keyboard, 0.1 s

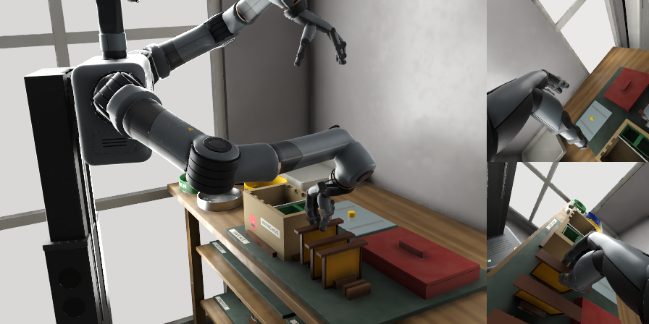R 168 524 1187, -4 100 7, -44 -8 90, 15, tips 17 30 123, 25 61 125, 6 61 124, -13 40 63. L 197 140 1375, 0 100 0, -99 0 -12, 96, tips 17 13 122, 29 -106 123, 6 -107 125, -18 -107 121. Base. Camera 659, -1 29 96, 100 4 0

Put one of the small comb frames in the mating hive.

R> a1 r22 w2 x15 ring 0 0 -1
